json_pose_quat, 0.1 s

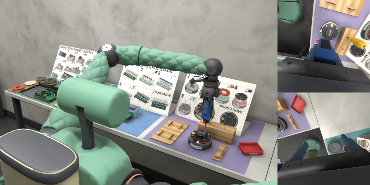R 644 -512 336, 0 0 -100, 0 -100 0, 110. L 704 -150 232, 0 0 -100, 100 3 0, 42. Camera -435 -539 828, 75 52 -40, 57 -82 0
{"right": {"position": [0.644, -0.512, 0.336], "rotation": [0.000, -1.000, 0.000, 0.001], "gripper": 0.110}, "left": {"position": [0.704, -0.150, 0.232], "rotation": [0.001, 0.697, 0.717, 0.001], "gripper": 0.042}}

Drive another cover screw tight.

{"right": {"position": [0.644, -0.513, 0.336], "rotation": [0.001, -1.000, 0.000, 0.001]}, "left": {"position": [0.705, -0.151, 0.232], "rotation": [0.000, 0.697, 0.717, 0.001], "gripper": 0.032}}
